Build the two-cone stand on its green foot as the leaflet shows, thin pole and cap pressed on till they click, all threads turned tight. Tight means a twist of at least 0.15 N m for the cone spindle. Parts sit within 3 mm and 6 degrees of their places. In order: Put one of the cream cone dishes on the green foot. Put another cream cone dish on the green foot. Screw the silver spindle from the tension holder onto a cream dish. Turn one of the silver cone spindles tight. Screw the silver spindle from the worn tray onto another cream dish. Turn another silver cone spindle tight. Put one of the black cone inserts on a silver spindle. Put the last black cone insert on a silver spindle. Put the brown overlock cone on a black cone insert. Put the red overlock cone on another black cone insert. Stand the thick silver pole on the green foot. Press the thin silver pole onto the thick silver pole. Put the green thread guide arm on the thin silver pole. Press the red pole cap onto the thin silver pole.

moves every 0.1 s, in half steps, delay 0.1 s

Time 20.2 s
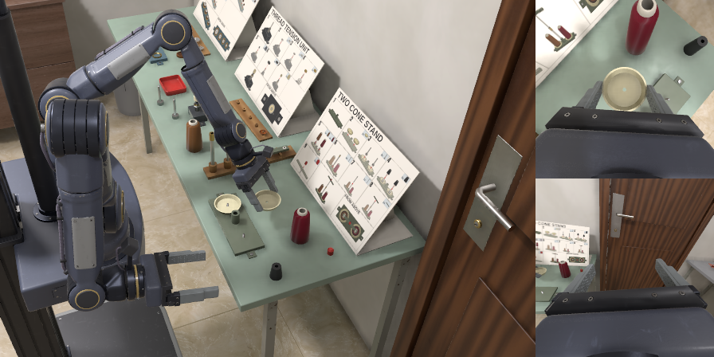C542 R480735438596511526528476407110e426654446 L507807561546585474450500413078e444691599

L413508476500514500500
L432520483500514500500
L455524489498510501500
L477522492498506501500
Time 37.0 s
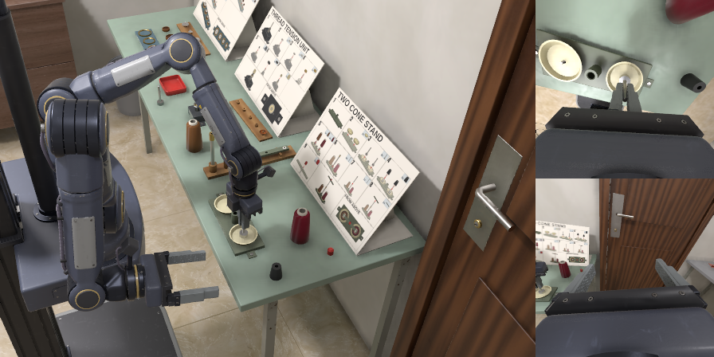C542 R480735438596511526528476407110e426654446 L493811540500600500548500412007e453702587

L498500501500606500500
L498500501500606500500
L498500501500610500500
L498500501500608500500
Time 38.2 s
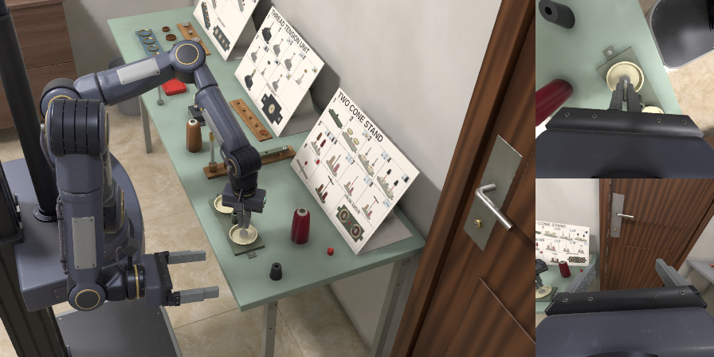C542 R480735438596511526528476407110e426654446 L493811540500600500405500532007e454716598

L498500501500608500500
L498500501500608500500
L498502501500608500500
L498502501500608500500
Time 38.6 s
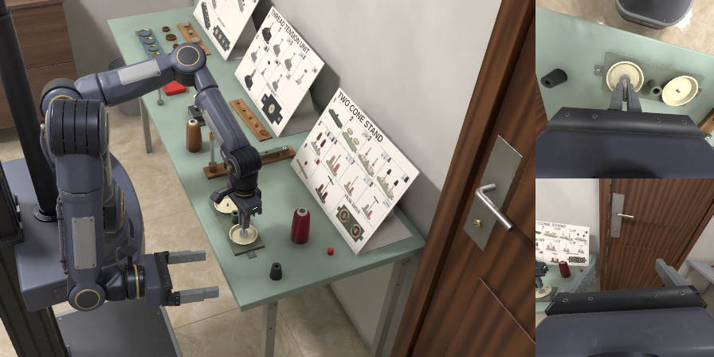C542 R480735438596511526528476407110e426654446 L493811540500600500458500591007e454719600

L498502501500606500500
L498502501500608500500
L498502501500608500500
L498502501500602500500
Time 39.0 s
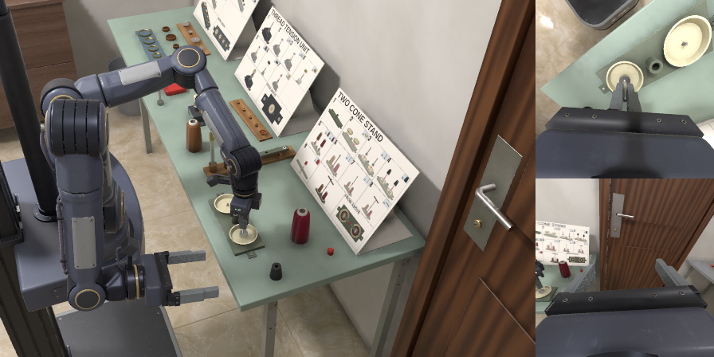C542 R480735438596511526528476407110e426654446 L493811540500600500535500594007e454721601

L498502501500564500500
L498502501500524500500
hold
hold
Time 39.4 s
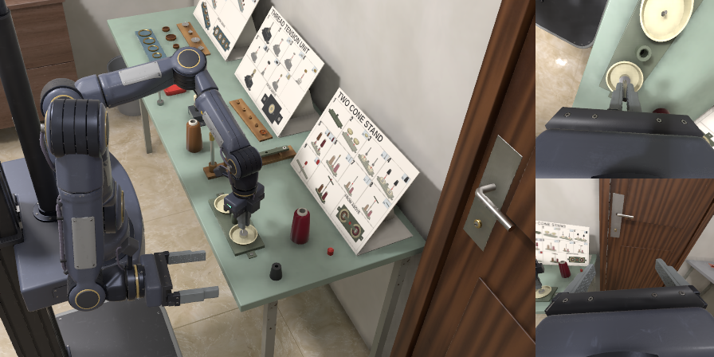C542 R480735438596511526528476407110e426654446 L493811540500600500568500573007e454723601

L498502501500498500527
hold
hold
hold
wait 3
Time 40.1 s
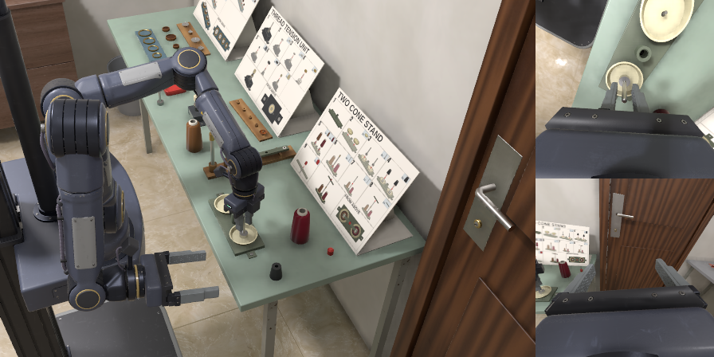C542 R480735438596511526528476407110e426654446 L493811541500600500568500573032e454723601

hold
L498500501
L498516501
L498532501
L498540501
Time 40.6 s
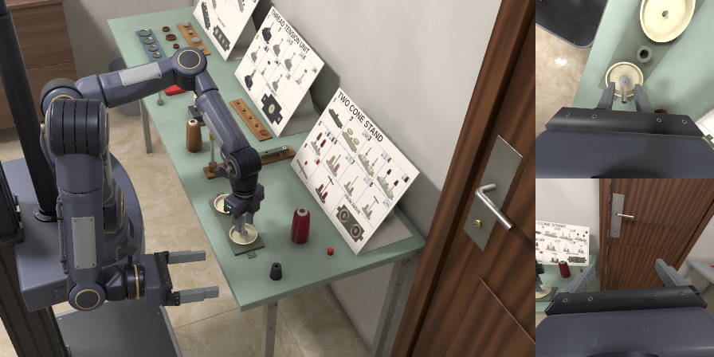C542 R480735438596511526528476407110e426654446 L493813541500600500568500574034e454724601

L498540500498494500500
L498524501500456498500
L498508501500416498500
L498498500500398500500
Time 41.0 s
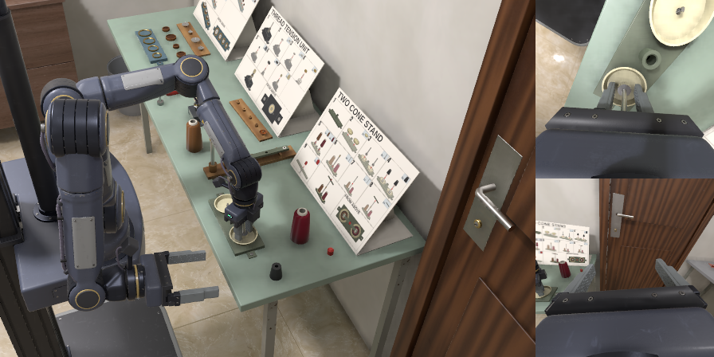C542 R480735438596511526528476407110e426654446 L493821541500600500557500582034e455728600

L498498501500392500500
L498498501500394500500
L498498500498394500500e500498500
L498498500500394500500
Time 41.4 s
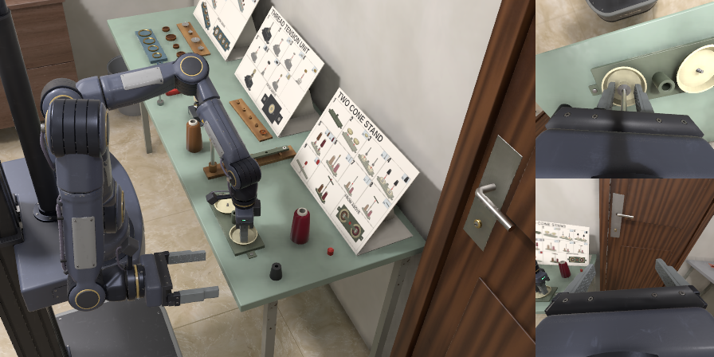C542 R480735438596511526528476407110e426654446 L493820541500600500483500599034e455726599

L498498501500394500500
L498498501500394500500
L498498501500394500500
L500498500500394500500
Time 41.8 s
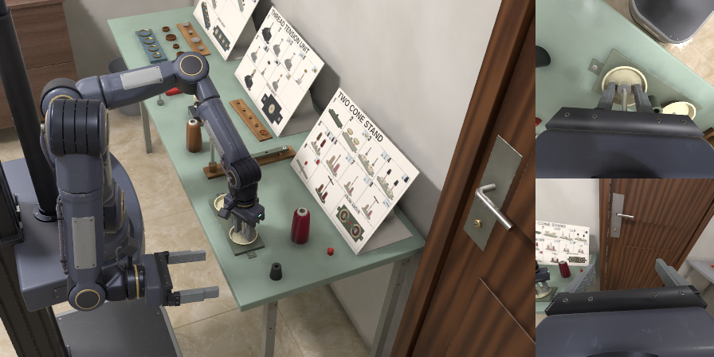C542 R480735438596511526528476407110e426654446 L493820541500600500418500557034e455724598

L498498500500392500500
L498498501500394500500
L498500501500394498500
L498498500500394498500
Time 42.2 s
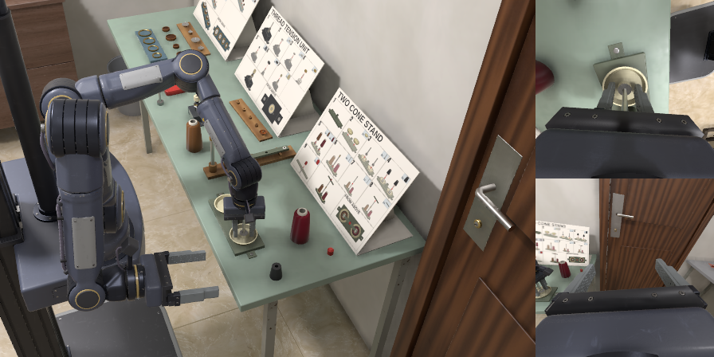C542 R480735438596511526528476407110e426654446 L493820541499600500402499481034e455721596

L498498501500392500500
L498498501498392500500
L498500501500394500500
L498498500500394500500
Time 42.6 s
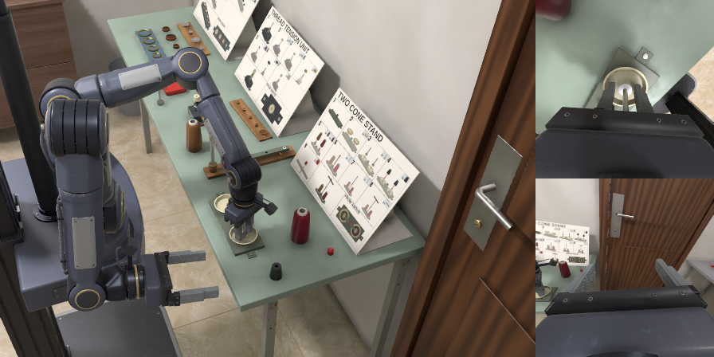C542 R480735438596511526528476407110e426654446 L493820541500600500445500417034e456718594

L498498500500392500500
L498498501500394500500
L498498501500394500500
L498498500500394500500
